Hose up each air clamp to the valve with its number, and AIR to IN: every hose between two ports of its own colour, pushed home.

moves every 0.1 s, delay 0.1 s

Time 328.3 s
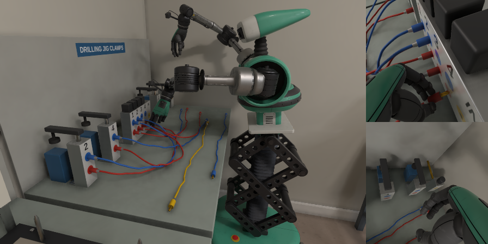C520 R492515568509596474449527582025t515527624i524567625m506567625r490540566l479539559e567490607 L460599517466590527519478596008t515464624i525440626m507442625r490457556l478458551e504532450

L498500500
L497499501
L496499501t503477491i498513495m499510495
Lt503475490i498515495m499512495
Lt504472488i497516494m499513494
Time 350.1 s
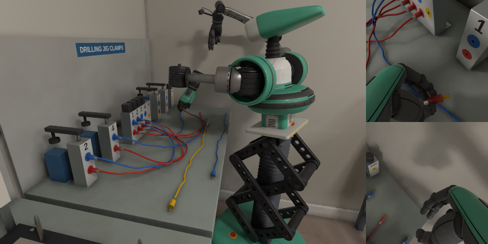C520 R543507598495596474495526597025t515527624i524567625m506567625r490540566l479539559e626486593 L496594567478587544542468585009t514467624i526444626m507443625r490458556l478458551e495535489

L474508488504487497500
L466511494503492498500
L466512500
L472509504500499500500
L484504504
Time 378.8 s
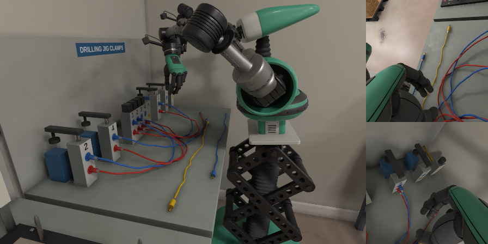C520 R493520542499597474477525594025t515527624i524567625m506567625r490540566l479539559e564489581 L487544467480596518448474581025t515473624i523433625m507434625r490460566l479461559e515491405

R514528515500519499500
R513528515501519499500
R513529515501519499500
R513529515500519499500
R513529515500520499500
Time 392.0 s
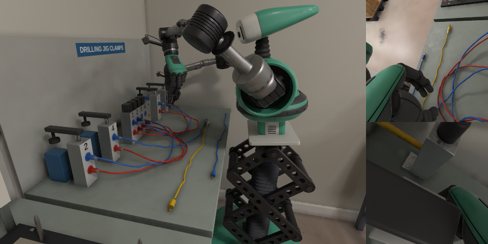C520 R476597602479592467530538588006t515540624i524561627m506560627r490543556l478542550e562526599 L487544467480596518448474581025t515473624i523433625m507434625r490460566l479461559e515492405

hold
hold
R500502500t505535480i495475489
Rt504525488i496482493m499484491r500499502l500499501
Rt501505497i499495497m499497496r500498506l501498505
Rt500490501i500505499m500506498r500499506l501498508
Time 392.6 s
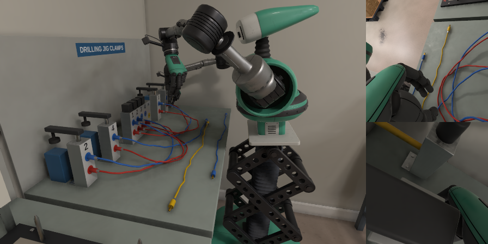C520 R476597602479592468530538587006t515539624i523560627m507560627r490543556l478542551e562526599 L487545467480596518448474581025t515473624i523433625m507434625r490460566l479461559e515492405

Rt500489501i500507499m500507499r500498508l501499505
Rt500488501m500508500
Rt500494500m500503500l500500502
Rt500499500
Ri500499500
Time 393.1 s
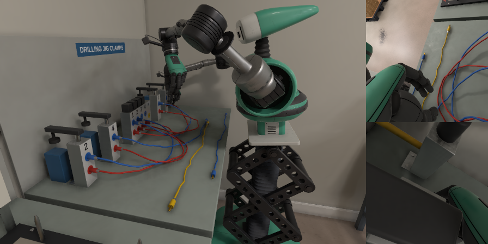C520 R476598602479592467530538588026t515526624i524567625m506567625r490540565l479540558e563526599 L487545467480596518448474581025t515473624i523433625m507434625r490460566l479461559e515492405

Ri500499500l500499501
R500498500
R502493499
R506486498
R513480496
R521478494
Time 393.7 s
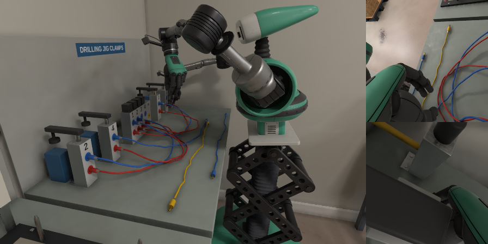C520 R477595601479592468530538588025t515527625i524566625m506567625r490540566l478539560e564525599 L487545467480596518448474581025t515473624i523433625m507434625r490460566l479461559e515492405

R530483492
R538489490e537500511
R541493488e537502509
R538493488
R525497493
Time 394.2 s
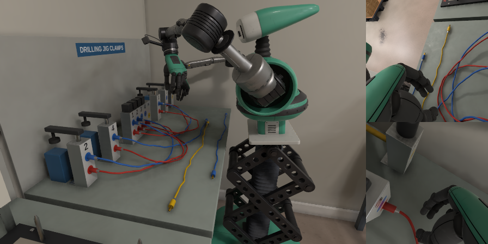C520 R493587597478592468530538588025t515527625i524566625m506567625r490540566l478539560e580524605 L487544467480596518448474581025t515473624i523433625m507434625r490460566l479461559e515491405

hold
hold
R499501500
hold
hold
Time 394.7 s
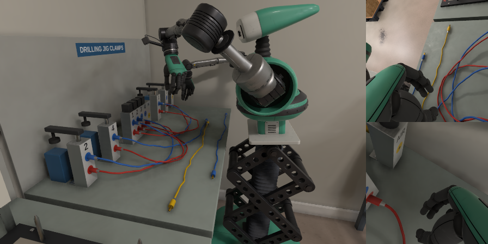C520 R500586596479592468530538588025t515527625i524566625m506567625r490540566l478539560e586526606 L487545467480596518448474581025t515473624i523433625m507434625r490460566l479461559e515491405

hold
R501500500
hold
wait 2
R506500488501507498500
R511501477502515496500
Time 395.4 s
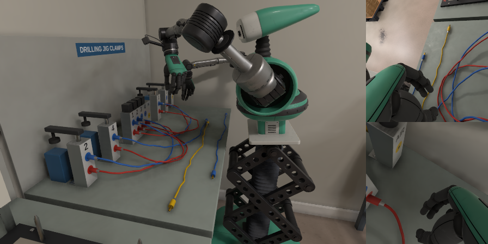C520 R500586596479592468530538588025t515527625i524566625m506567625r490540566l478539560e586526606 L487545467480596518448474581025t515473624i523433625m507434625r490460566l479461559e515491405

R514501471503518495500
R513501471503518494500
R513501471502518494500
R513502471502519495500
R513502472503519495500
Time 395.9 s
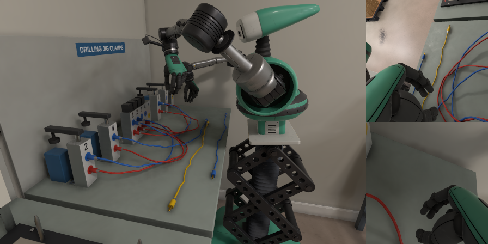C520 R507587583478595479558530576025t515527625i524566625m506567625r490540566l478539560e580524605 L487545467480596518448474581025t515473624i523433625m507434625r490460566l479461559e515491405

R513502472503518495500e483491494
R513501472502518494500e483492494
R513501471502518495500
R513502471502518495500
R512502472502518495500
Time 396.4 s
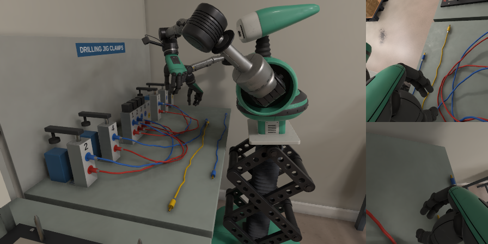C520 R514589569482598491582521553025t515527625i524566625m506567625r490540566l478539560e571521602 L487545467480596518448474581025t515473624i523433625m507434625r490460566l479461559e515491405

R512502472502518494500
R513502472502519494500
R513502473502519495500
R512503473502518495500
R512503472502518495500e487497491
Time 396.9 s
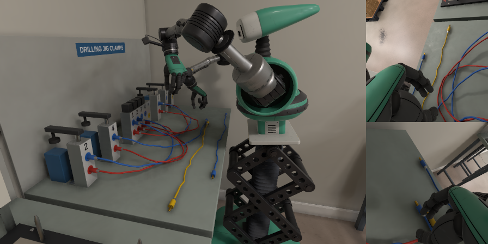C520 R522590555489599501597510524025t515527625i524566625m506567625r490540566l478539560e563520598 L487545467480596518448474581025t515473624i523433625m507434625r490460566l479461559e515491405

R512504472503518495500
R512505473503518495500
R512506473502518495500
R512506474502518495500
R511505476502516496500
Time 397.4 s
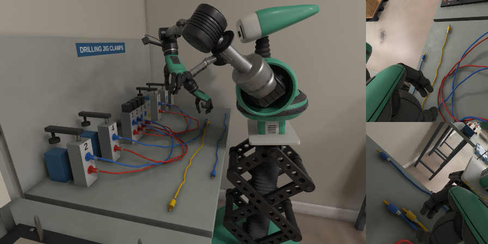C520 R529592541500600508600501491025t515527625i524566625m506567625r490540566l478539560e556520594 L487545467480596518448474581025t515473624i523433625m507434625r490460566l479461559e515491405

R507503485501510497500
hold
R500500500499501500500
hold
R501502503
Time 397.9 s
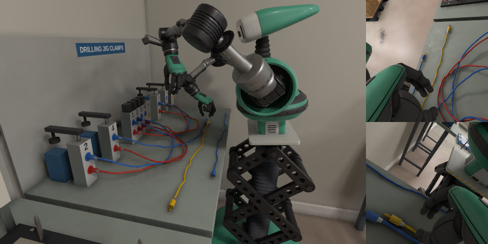C520 R533594534505599510597497476025t515527625i524566625m506567625r490540566l478539560e554521593 L487545467480596518448474581025t515473624i523433625m507434625r490460566l479461559e515491405

R506516515500501500500
R510529527500503500500
R510528523
R507519510
R506511500
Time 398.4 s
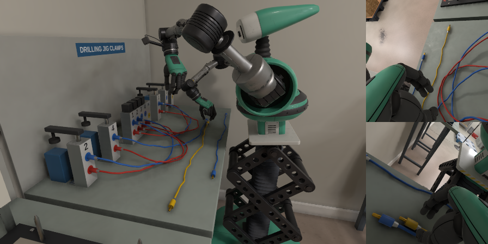C520 R535603542506599509596497473025t515527625i524566625m506567625r490540566l478539560e559526597 L487545467480596518448474581025t515473624i523433625m507434625r490460566l479461559e515491405

R507506497
R508503497
R508503498
R505503499
R502503499
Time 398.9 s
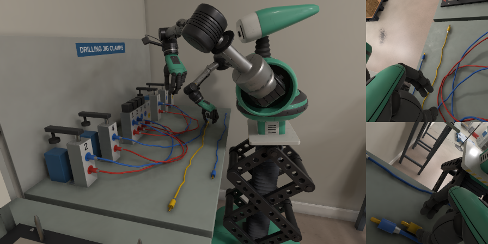C520 R539607542505599509596497473025t515527625i524566625m506567625r490540566l478539560e560527598 L487545467480596518448474581025t515473624i523433625m507434625r490460566l479461559e515491405

R501505499500500500500
R501507500
R502509500
R502511501t499502500e496501498
Rt499503500
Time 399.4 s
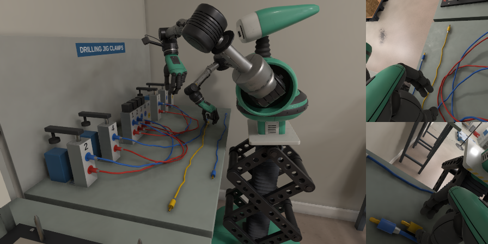C520 R539608541504599509596498473026t516526624i524566625m506567625r490540566l478539560e560528598 L487545467480596518448474581025t515473624i523433625m507434625r490460566l479461559e515491405

hold
hold
Rt498503501
R503508500
R503502500
R503495501t497502501
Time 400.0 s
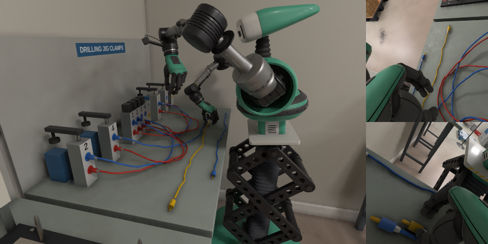C520 R539608541503599510596499473025t516527624i524566625m506567625r490540566l478539560e560527597 L487545467480596518448474581025t515473624i523433625m507434625r490460566l479461559e515491405

R503496501
R502498500
R503500498t500500499
R505501497t501500499
R505505498
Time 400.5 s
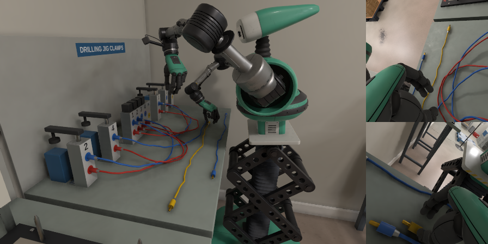C520 R540607542505599509596498473023t514528625i524566625m506567625r490540566l478539560e561527598 L487544467480596518448474581025t515473624i523433625m507434625r490460566l479461559e515491405

R503508500t501499500
R501510500
R501512501
Rt500503500
R502506501
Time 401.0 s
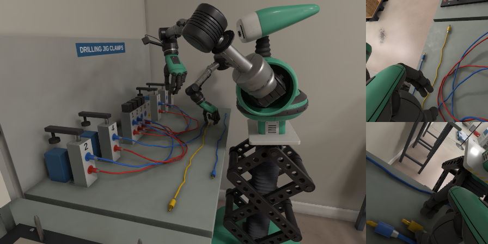C520 R541609541504599509596498473027t515525624i524566625m506567625r490540566l478539560e560528598 L487545467480596518448474581025t515473624i523433625m507434625r490460566l479461559e515491405

R501502500
hold
Rt500504500i500497500m500498500
Rt500505500i500495500m500495500
R502503500i500495500
Rt500506500i500495500m500495500
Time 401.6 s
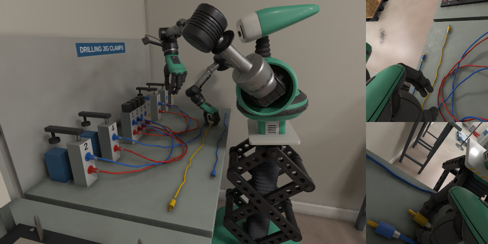C520 R541610541505599509596498473023t515527625i524564625m506565625r490540566l478539560e560528598 L487545467480596518448474581025t515473624i523433625m507434625r490460566l479461559e515491405

Rt500506500i500495500m500495500
Rt500507499i500495500m500495500
Rt500507499i500494500m500495500
Rt500502499i500499499m500495500
Rm500498500
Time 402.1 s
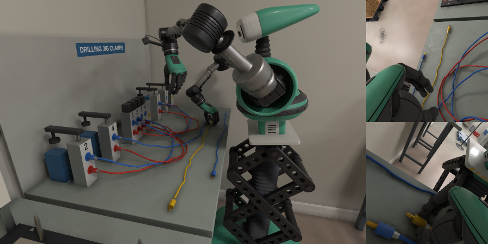C520 R541610541504599509596498473012t515531625i524558626m506557625r490540566l478539560e561528598 L487545467480596518448474581025t515473624i523433625m507434625r490460566l479461559e515491405

R500500500t501513496i498493497m500497498r500500499l501500499
R500495501t502524492i497488496m499493496r500500497l501500497
R500486501t503531488i497484495m499489494
R500480500i497484494r500500497l501500497
R500485499m499488494r500500497l501501497
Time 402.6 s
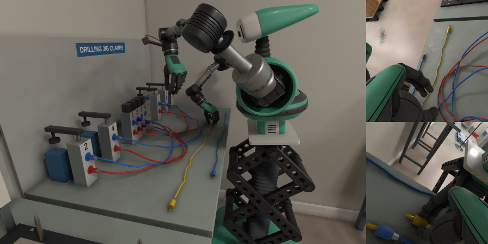C520 R541607541505599509596497473009t514533624i524557626m506556625r490540563l479539557e561527598 L487545467480596518448474582025t515473624i523433625m507434625r490460566l479461559e515491405

hold
R500499500t504529488i496484493m499487493r500500497l500500498
Rr500501497l500500498
hold
hold
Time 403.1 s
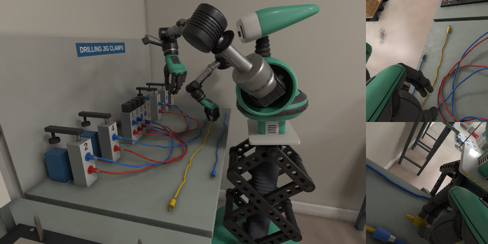C520 R541604541505599509596497473008t514533624i523557626m505556625r490540559l479539554e562526599 L487545467480596518448474581025t515473624i523433625m507434625r490460566l479461559e515491405

Rr500501498l500501499
R499500500
hold
Rr499501499l500501499
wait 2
R487485507500496501500
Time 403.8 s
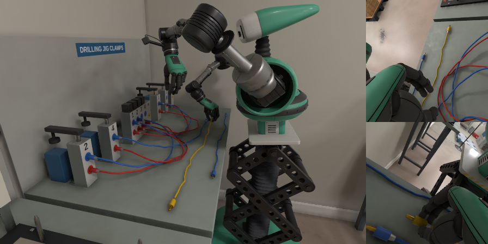C520 R541604541505599509596497473008t514533624i523557626m505556625r490542556l478541551e562526598 L487545467480596518448474581025t515473624i523433625m507434625r490460566l479461559e515491405

R473471515501490502500
R464469519501486504500e490482492
R462475520501483504500
R461479522502481505500
R461480522502480505500
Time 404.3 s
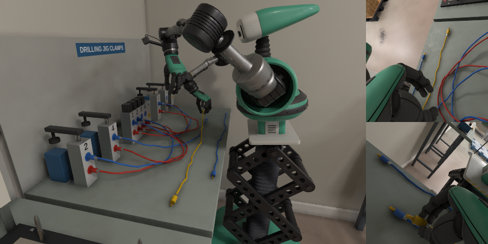C520 R527593548499599510600502491008t514533624i523557626m505556625r490542556l478541551e559520596 L487544467480596518448474581025t515473624i523433625m507434625r490460566l479461559e515491405

R461480522502481505500
R461480522502481505500
R461480524502481505500e491488490
R464481526502481505500e494481489
R477485534502481505500e508483499
